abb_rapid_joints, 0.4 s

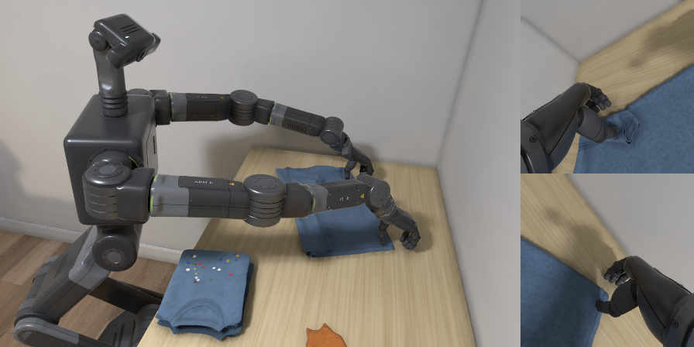R joints 87 5 -96 24 78 -46 25, 753 -139 21, -1 0 -100, 100 1 -1, 46, tips 15 16 125, 21 77 125, 4 77 125, -13 78 122, -28 79 109. L joints 88 13 -98 36 74 -47 34, 746 167 27, 0 0 -100, -100 -2 0, 41, tips 15 -19 124, 21 -75 126, 4 -75 125, -12 -75 122, -27 -77 110. Torso joints 242. Base. Camera 278 -937 791, 10 84 -54, 99 -12 -1
T_ROB_R: MoveAbsJ [87.0,5.1,-95.8,23.5,78.4,-46.0,24.8], vmax, fine, tool0;
T_ROB_R: g_MoveTo 45.7;
T_ROB_R: Set_thumb [15.3,16.2,124.7];
T_ROB_R: Set_index [20.9,76.9,125.4];
T_ROB_R: Set_middle [3.8,77.0,125.1];
T_ROB_R: Set_ring [-12.5,77.6,121.7];
T_ROB_R: Set_little [-27.8,79.4,109.3];
T_ROB_L: MoveAbsJ [88.4,13.1,-97.6,36.1,73.6,-46.6,33.9], vmax, fine, tool0;
T_ROB_L: g_MoveTo 41.0;
T_ROB_L: Set_thumb [15.1,-18.9,124.5];
T_ROB_L: Set_index [20.9,-74.7,125.6];
T_ROB_L: Set_middle [4.1,-75.2,125.3];
T_ROB_L: Set_ring [-12.3,-75.4,121.8];
T_ROB_L: Set_little [-27.3,-77.3,109.5];
Set_torso [241.9];
Set_base [0.0,0.0,0.0];

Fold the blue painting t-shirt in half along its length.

T_ROB_R: MoveAbsJ [87.3,6.6,-96.6,27.1,77.2,-46.2,27.5], vmax, fine, tool0;
T_ROB_R: Set_thumb [15.4,16.0,124.7];
T_ROB_R: Set_index [20.8,76.8,125.4];
T_ROB_R: Set_middle [3.9,77.0,125.0];
T_ROB_R: Set_ring [-12.5,77.2,121.6];
T_ROB_R: Set_little [-27.7,79.3,109.2];
T_ROB_L: MoveAbsJ [88.6,14.2,-97.9,38.2,72.9,-46.8,35.3], vmax, fine, tool0;
T_ROB_L: g_MoveTo 41.2;
T_ROB_L: Set_thumb [15.2,-18.7,124.5];
T_ROB_L: Set_index [20.9,-74.8,125.6];
T_ROB_L: Set_middle [4.2,-75.2,125.3];
T_ROB_L: Set_ring [-12.3,-75.5,121.8];
T_ROB_L: Set_little [-27.3,-77.5,109.5];
Set_base [1.8,-0.9,0.0];
